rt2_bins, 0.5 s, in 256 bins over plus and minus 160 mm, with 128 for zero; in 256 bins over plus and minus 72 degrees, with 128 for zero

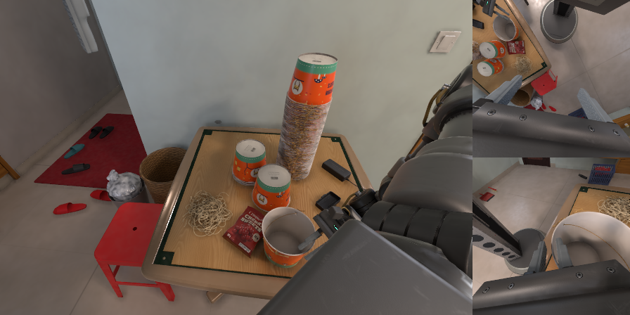R 211 -383 144, 25 76 -60, 97 -23 10, 20. L 386 -27 693, 0 0 -100, 0 100 0, 110. Camera 116 -54 744, 58 -47 -66, -63 -78 0

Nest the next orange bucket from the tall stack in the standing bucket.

0 128 129 129 128 128 128 208 128 128 128 128 128 128 0
